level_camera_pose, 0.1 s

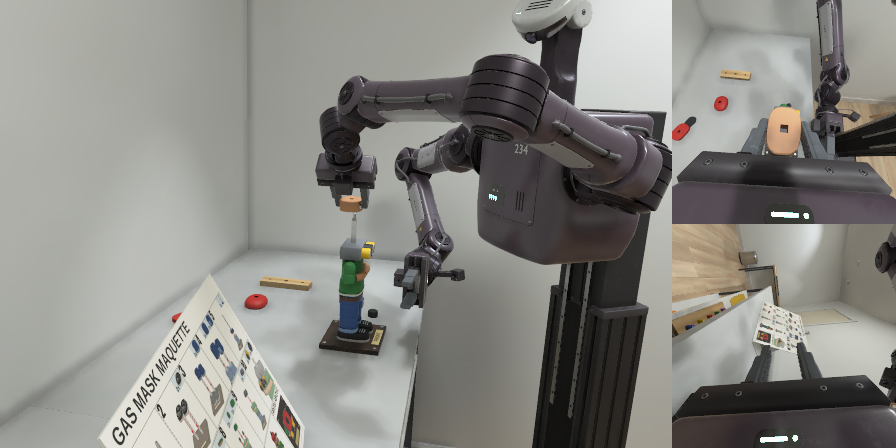R 156 387 1069, -31 0 -95, 0 -100 0, 36. L 40 209 1130, 15 72 67, 98 0 -22, 45. Base. Camera 536, 1 22 97, 100 -3 0
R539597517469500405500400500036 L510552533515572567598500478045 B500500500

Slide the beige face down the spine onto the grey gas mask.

L512554541514572568598500479035
